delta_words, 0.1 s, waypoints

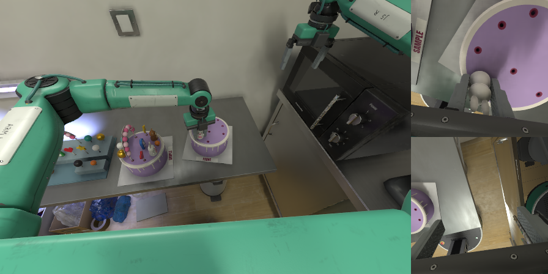R 337 286 546, -1 100 0, 100 1 7, 110. L -23 513 408, -1 100 0, 94 1 34, 30. Base. Camera 634, 0 79 61, 100 0 0

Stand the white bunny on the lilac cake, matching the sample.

R right 0 tipright 1 L left 1 down 8 close 3 B500500499
